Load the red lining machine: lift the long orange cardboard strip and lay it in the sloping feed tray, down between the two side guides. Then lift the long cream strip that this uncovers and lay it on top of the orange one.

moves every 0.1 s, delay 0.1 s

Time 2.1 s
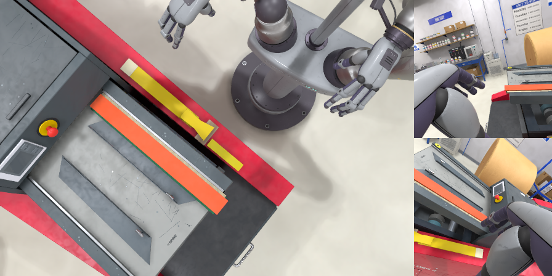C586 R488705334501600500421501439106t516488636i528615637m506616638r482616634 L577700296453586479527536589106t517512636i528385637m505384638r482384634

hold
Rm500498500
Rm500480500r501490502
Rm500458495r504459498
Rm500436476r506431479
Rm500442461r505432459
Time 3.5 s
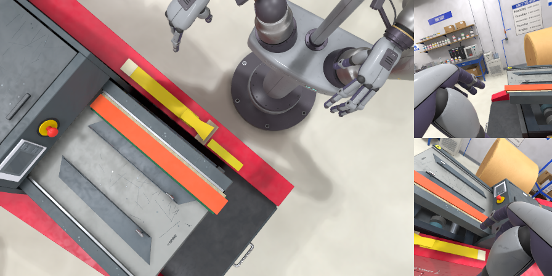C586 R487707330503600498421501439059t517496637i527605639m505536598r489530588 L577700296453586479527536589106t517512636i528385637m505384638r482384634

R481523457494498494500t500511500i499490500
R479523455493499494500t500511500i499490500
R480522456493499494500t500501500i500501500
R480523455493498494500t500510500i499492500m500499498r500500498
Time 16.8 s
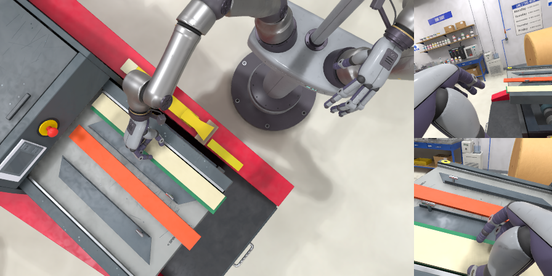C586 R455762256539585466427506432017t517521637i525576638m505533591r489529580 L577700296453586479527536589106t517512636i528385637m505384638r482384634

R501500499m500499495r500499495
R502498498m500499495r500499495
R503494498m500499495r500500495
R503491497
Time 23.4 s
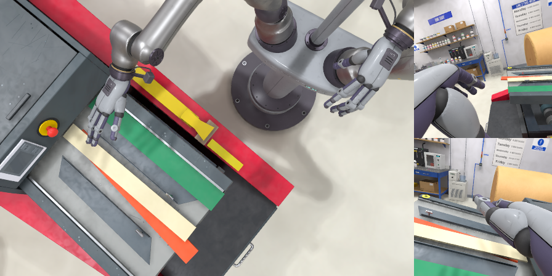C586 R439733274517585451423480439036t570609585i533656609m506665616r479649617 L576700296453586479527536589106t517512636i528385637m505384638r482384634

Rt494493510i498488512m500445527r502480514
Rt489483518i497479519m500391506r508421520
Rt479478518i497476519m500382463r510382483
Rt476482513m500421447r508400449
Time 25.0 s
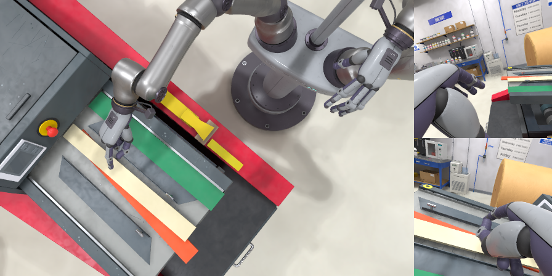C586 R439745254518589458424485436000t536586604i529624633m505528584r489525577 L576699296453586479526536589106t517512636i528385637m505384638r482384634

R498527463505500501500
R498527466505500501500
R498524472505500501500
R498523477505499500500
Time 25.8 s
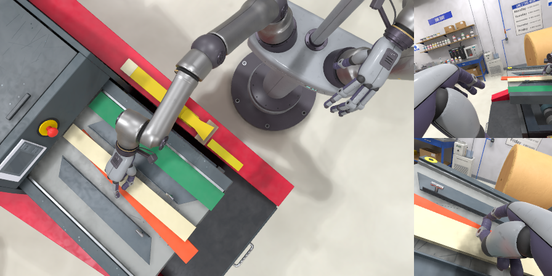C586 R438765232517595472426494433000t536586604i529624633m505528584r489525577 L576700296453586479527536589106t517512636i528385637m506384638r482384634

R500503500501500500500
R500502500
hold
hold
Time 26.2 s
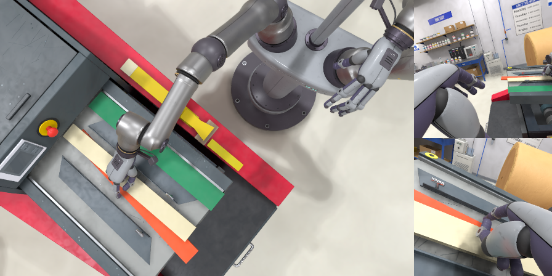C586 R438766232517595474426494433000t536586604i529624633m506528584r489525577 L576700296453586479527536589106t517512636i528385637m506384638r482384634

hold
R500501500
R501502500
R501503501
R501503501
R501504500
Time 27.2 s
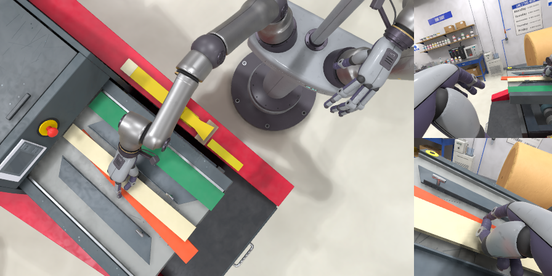C586 R438768232516595473426494433000t536586604i530625632m506528584r489525577 L577699296453586479527536589106t517512636i528385637m505384638r482384634

Ri500498501
R500500499i500498501
hold
hold
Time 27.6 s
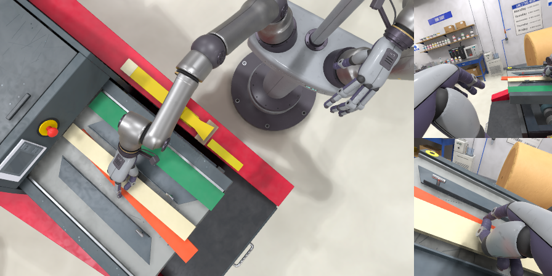C586 R438768232516595473426494433000t536586604i529624633m505528584r489525577 L576699296453586479527536589106t517512636i528385637m506384638r482384634

Ri500499500
R500500501
R501499502
R502498503
R504499504
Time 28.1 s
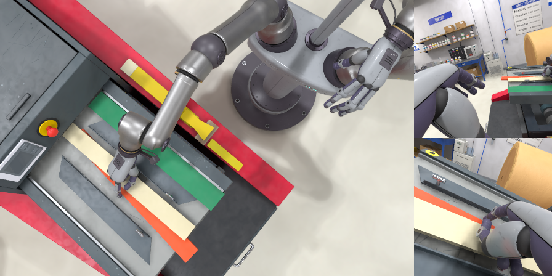C586 R438768233517595473426494433000t536586604i529624632m506528584r489525577 L576700296453586479527536589106t517512636i528385637m506384638r482384634

R505500506
R506500507
R506499508
R507500508
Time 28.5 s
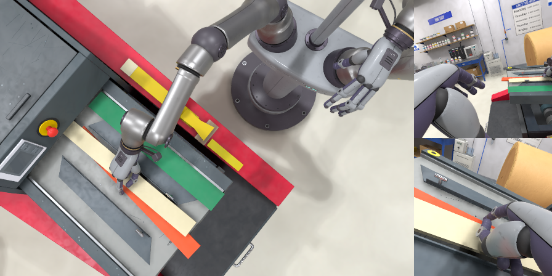C586 R440768235517595473426494433000t536586604i529624633m506528584r489525577 L576700296453586479527536589106t517512636i528385637m505384638r482384634

R507500508
R506500507
R505500505500499500500
R504500504i500501500
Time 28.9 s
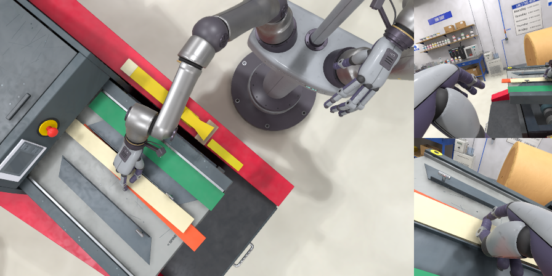C586 R443768238517595473426494433000t536586604i529624633m505528584r489525577 L576700296453586479527536589106t517512636i528385637m505384638r482384634

R503500503i500500501
R501500502i500499500
R500499501i500499500
R500498501i500501499
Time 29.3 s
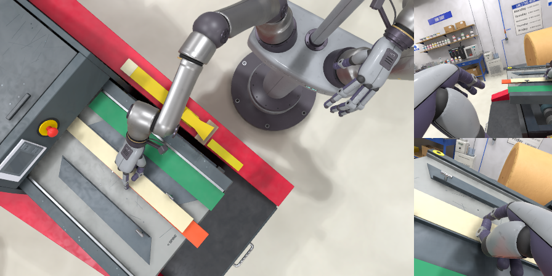C586 R444768240517595473426494433000t536586604i530626633m505528584r489525577 L576700296453586479527536589106t517512636i528385637m506384638r482384634

R499494501i500498501
R499491502498500500500
R500491505497500500500
R503493510496500499500
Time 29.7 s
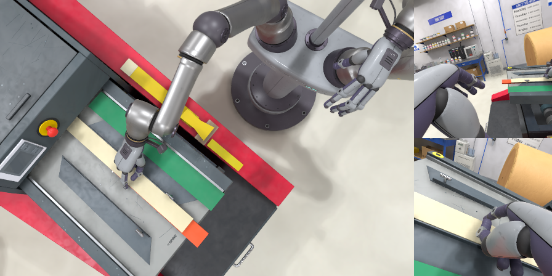C586 R444765240517595473426494433000t536586604i529624633m505528584r489525577 L576700296453586479527536589106t517512636i528385637m505384638r482384634

R506497514495500499500
R507502517495500499500
R507505515496500499500
R505505510497500499500
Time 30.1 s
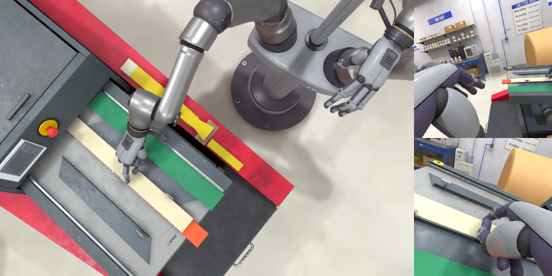C586 R446764246518592466426490434000t536586604i529624633m506528584r489525577 L576700296453586479527536589106t517512636i528385637m506384638r482384634

R503504506
hold
hold
hold
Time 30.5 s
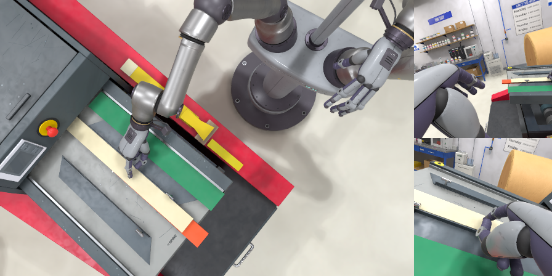C586 R447765249518591464426489434000t536586604i529624633m505528584r489525577 L576699296453586479527536589106t517512636i528385637m506384638r482384634

R501501500
R501503499
R501504499
R501503499
R503501498
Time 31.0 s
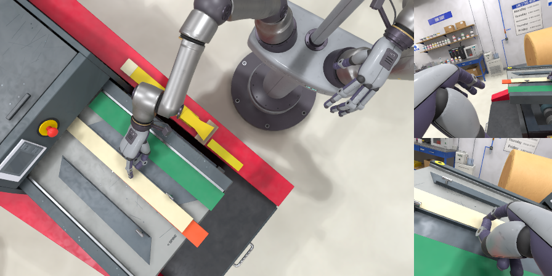C586 R448766248518591464426489434000t536586604i529624633m505528584r489525577 L576700296453586479527536589106t517512636i528385637m505384638r482384634

R505501495
R508500493
R510499491
R512499489i500499500
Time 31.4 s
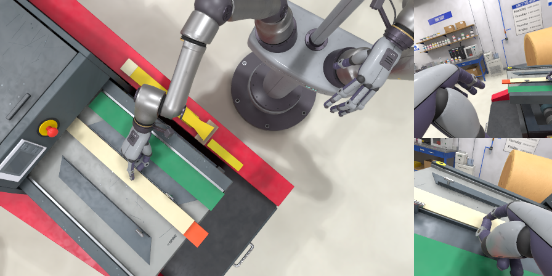C586 R450766247518591464426488434000t536586604i529625632m506528584r489525577 L576700296453586479527536589106t517512636i528385637m506384638r482384634

R512499489
R512499490
R511499490i500498501
R510499491
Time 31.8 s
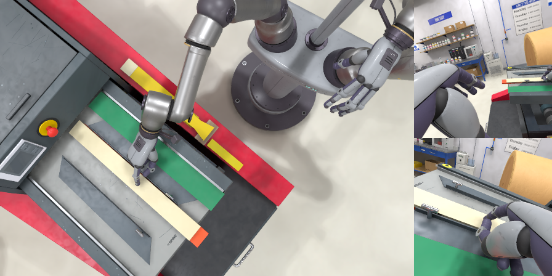C586 R455765242518591464426489434000t536586604i530625632m505528584r489525577 L576699296453586479527536589106t517512636i528385637m506384638r482384634

R508500493
R506501495i500498501
R505501497i500497501
R503501498
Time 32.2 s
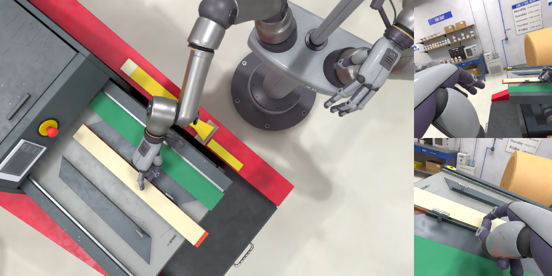C586 R458765239518591464426489434000t536586604i530625632m505528584r489525577 L576699296453586479527536589106t517512636i528385637m506384638r482384634

Ri500497502
Ri500497502
hold
Ri500499501
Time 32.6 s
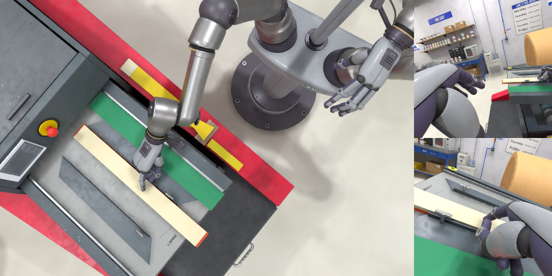C586 R459764239518591463426488434000t536586604i529625633m505528584r489525577 L577699296453586479527536589106t517512636i528385637m506384638r482384634

R500498501500500500500i500498501
R500495502499500500500i500496501
R501489505498500499500i499493502
R502482510498500499500i500501499
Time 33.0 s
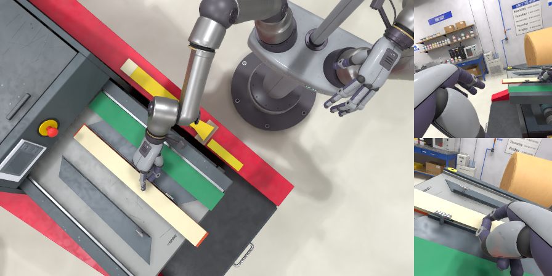C586 R459764239518591463426488434000t536586604i529622634m506528584r489525577 L576700296453586479527536589106t517512636i528385637m506384638r482384634

R504477517497500500500i500504498
R508475524497500500500
R511473531497500500500
R514474534496499500500
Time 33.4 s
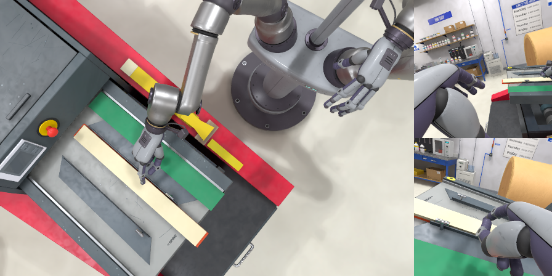C586 R460754246518589459425485435000t536586604i529624633m506528584r489525577 L576700296453586479527536589106t517512636i528385637m506384638r482384634

R517475535496499500500
R519476536497500499500
R519479533498500499500
R518482530498500500500
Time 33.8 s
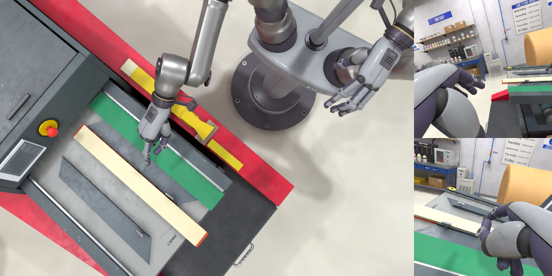C586 R468742262519586453426481436000t536586604i529624633m506528584r489525577 L576700296453586480527536589106t517512636i528385637m506384638r482384634

R515486523498500500500
R510491515
R506495508
hold
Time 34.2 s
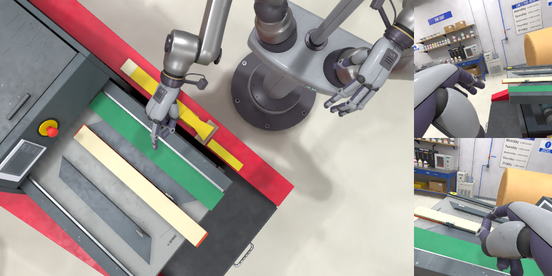C586 R473736271518585451426480436000t536586604i529624633m506528584r489525577 L576699296453586479527536589106t517512636i528385637m505384638r482384634

hold
hold
hold
Rt500498503m500500501
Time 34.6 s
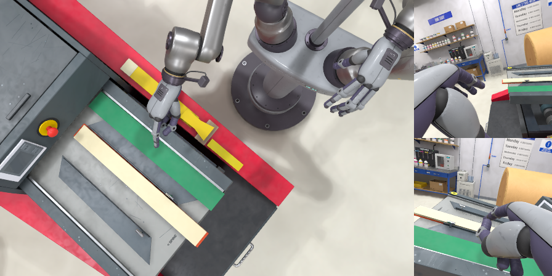C586 R474736272519585451426480436000t536586604i529624633m506528584r489525577 L576699296453586479527536589106t517512636i528385637m506384638r482384634

Rt499484517i500497502m500505514r500501507
Rt493452533i499494503m500526538r499514533
Rt486424531i499492504m500558550r497550555
Rt485427516i499494503m500573538r494573548
Rt486445500r494569524
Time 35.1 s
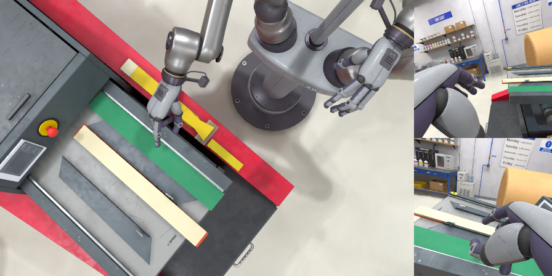C586 R474736272519585452426480436026t530543636i529619635m505552622r489539612 L576700296453586479527536589106t517512636i528385637m506384638r482384634

hold
Rm500516499r498520498
Rr499512498
hold
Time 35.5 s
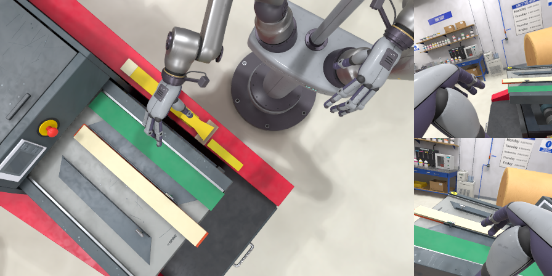C586 R474736272519585452426480436106t517489636i528615637m506609639r483608636 L576700296453586479527536589106t517512636i528385637m506384638r482384634

hold
hold
hold
hold
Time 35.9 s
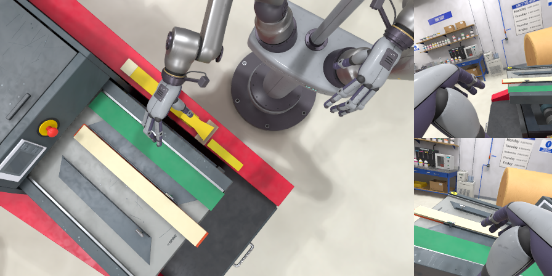C586 R474736272519585452426480436106t516488636i528615637m505615638r482616634 L576700296453586479527536589106t517512636i528385637m505384638r482384634

hold
hold
hold
hold
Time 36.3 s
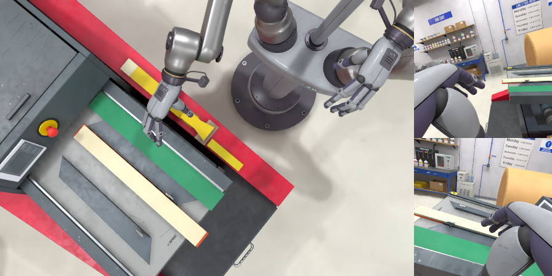C586 R474736272519585452426480436106t516488636i528615637m505615638r482616634 L576700296453586479527536589106t517512636i528385637m506384638r482384634

hold
hold
hold
hold
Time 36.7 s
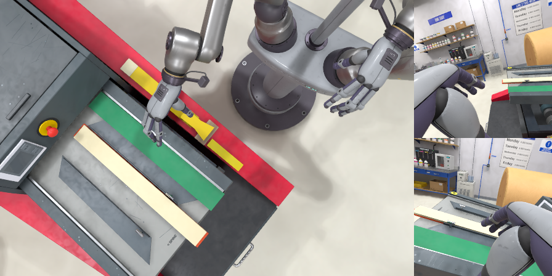C586 R474736272519585452426480436106t516488636i528615637m506615638r482616634 L576699296453586479527536589106t517512636i528385637m506384638r482384634

done
